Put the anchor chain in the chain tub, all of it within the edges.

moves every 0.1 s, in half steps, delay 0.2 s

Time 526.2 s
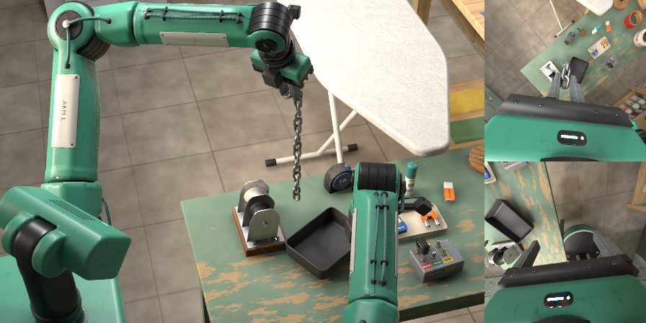C543 R550800498500600499524499403110e533758408 L516756571520594528582500443019e414716572

hold
L500496492
L508496485
L516496477
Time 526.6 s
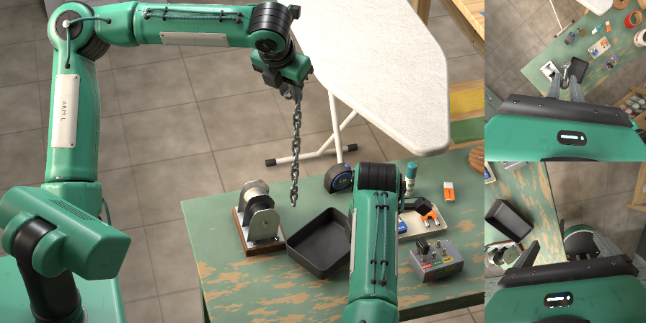C543 R550800498500600499524499403110e533758408 L516756571520594528582500443019e414716572

L524494467
L528494460
L533496456e546496490
L534496455e551508499
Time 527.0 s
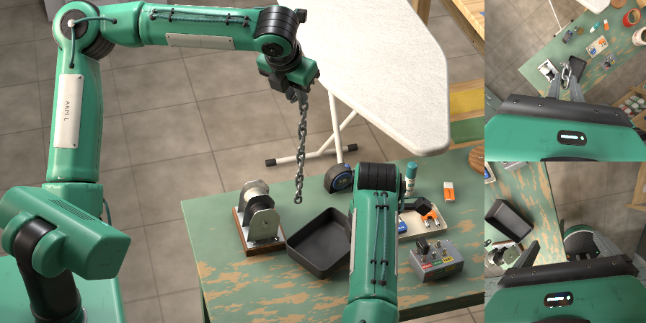C543 R550800498500600499524499403110e533758408 L520756567519594528582500443019e418713570

L533498456e551510499
L531498457e550510498
L531500457e552512498
L527514461e548516502
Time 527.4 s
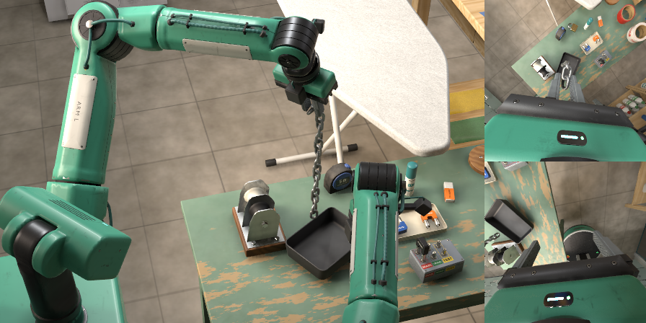C543 R550800498500600499524499403110e533758408 L528756558519594529582500443019e427713568

L522532468e537516501
L515554478
L506572486
L493584490
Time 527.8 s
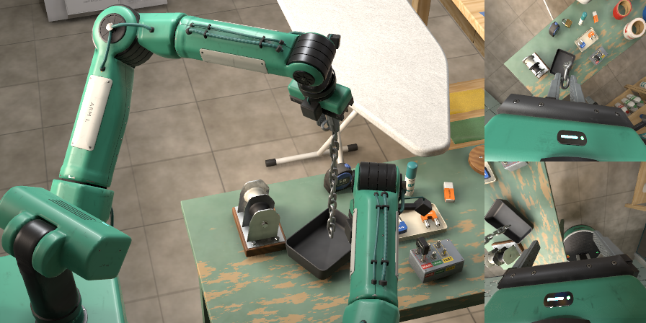C543 R550800498500600499524499403110e533758408 L534760550519594529582500443019e436716568

L482590489
L476592489
L473592492e503534527
L473590500
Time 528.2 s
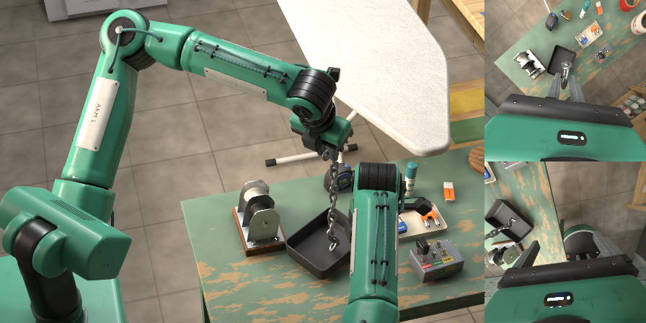C543 R550800498500600499524499403110e533758408 L533779548520594529582500443019e438720571

L476592512500502500500
L482592522
L489592529
L499590531
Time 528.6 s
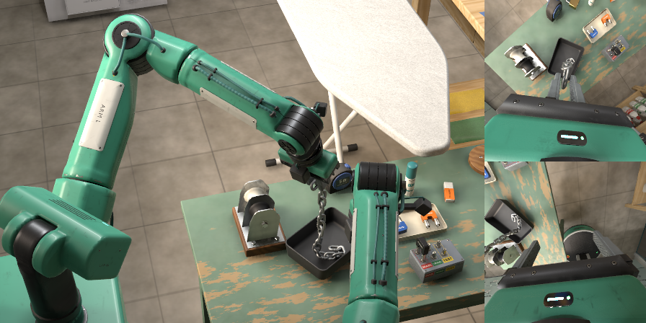C543 R550800498500600499524499403110e533758408 L528800549520594528582500443019e438727577

L509592530e528544515
L520592528e541534503
L530592527e554530493
L542588521
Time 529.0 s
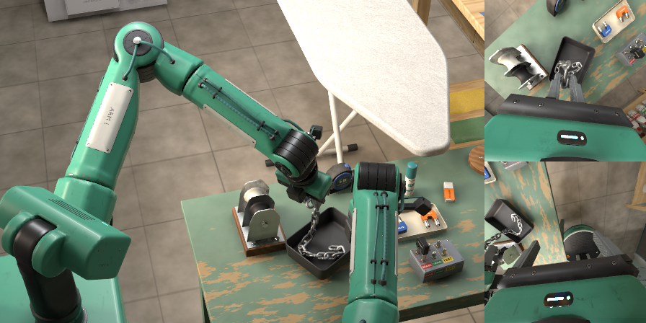C543 R550800498500600500524499403110e533758408 L528821556520594528582500443019e440736581

L550586519
L552576515
L545560510
L528536504
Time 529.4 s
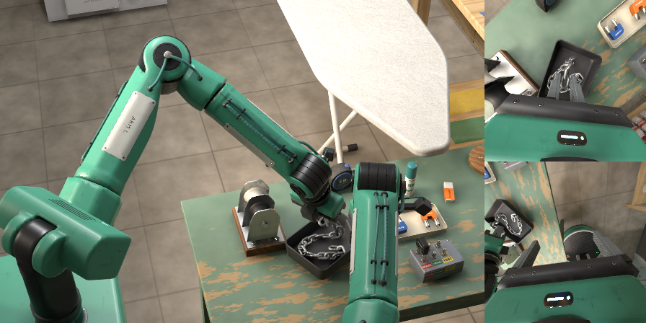C543 R550800498500600499524499403110e533758408 L537842562519594528582500443019e453743579

L514516501
hold
L500498497
hold
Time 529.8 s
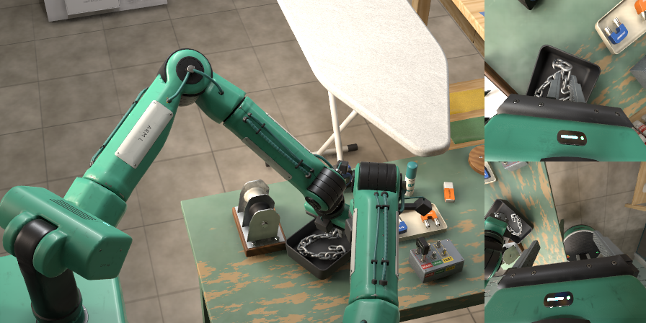C543 R550800498500600499524499403110e533758408 L544852564520594528582500443019e461748577

hold
L499498499500500500519
hold
hold
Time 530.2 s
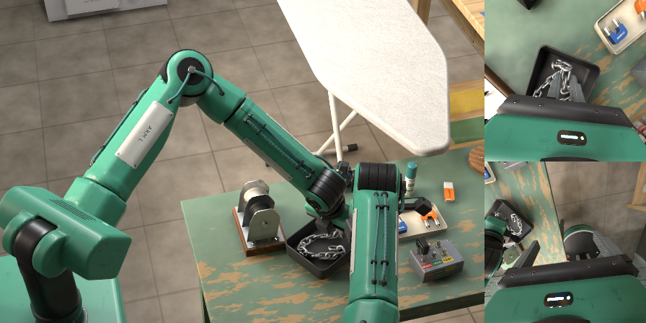C543 R550800498500600499524499403110e533758407 L544852563520594528582500443019e461748577

hold
L499494499
L497482497
L496466496500500500507
L496442496
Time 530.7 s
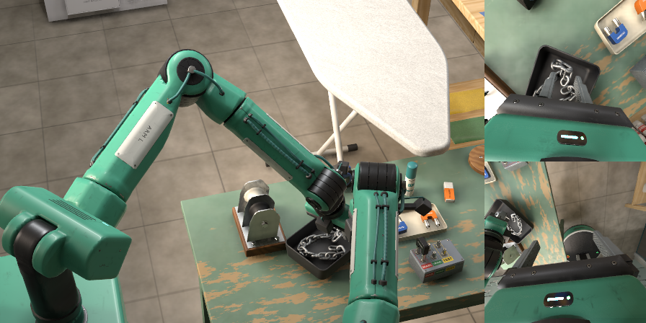C543 R550800498500600499524499403110e533758408 L544852564520594528582500443038e461748577

L496420493500500500522
L495406491
L493402493501500501516
L495406494
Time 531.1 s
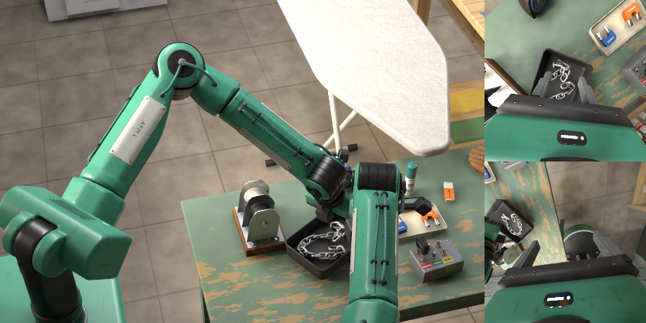C543 R550800498500600499524499403110e533758408 L544840563520594528582500442064e457743577

L496412493
L496432493e487486498
L497458494e494494500
L499480499
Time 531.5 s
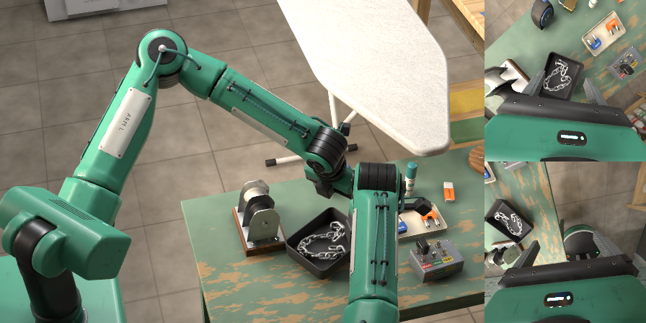C543 R550800498500600499524499403110e533758408 L543820562520594528582500442080e450734576

L499492499
hold
hold
hold
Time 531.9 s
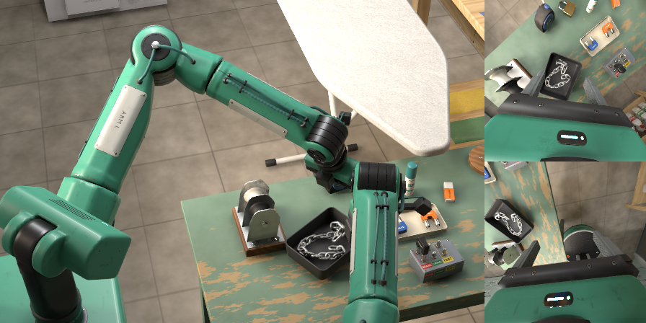C543 R550800498500600499524499403110e533758408 L543815561519594528582500442080e449733576

hold
hold
hold
hold
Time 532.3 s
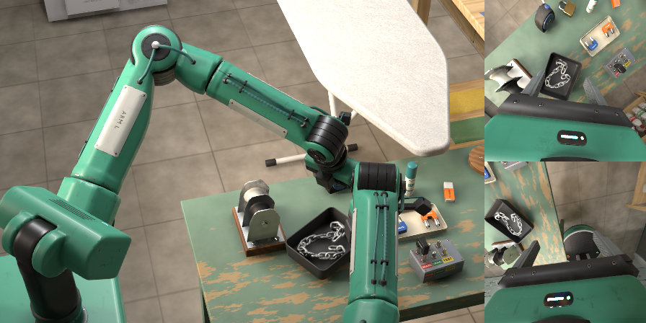C543 R550800498500600499524499403110e533758408 L543815561519594528582501442080e449733576

hold
hold
hold
hold
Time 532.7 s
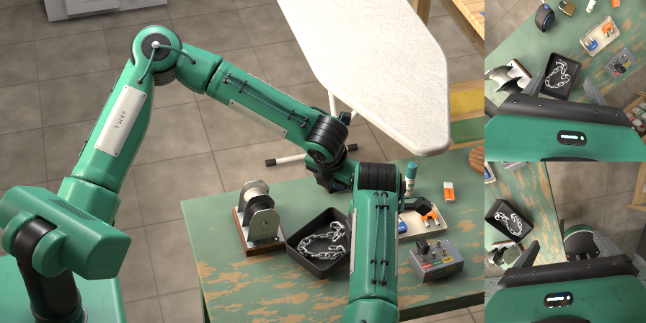C543 R550800498500600499524499403110e533758408 L543815561519594528582501442080e449733576

done
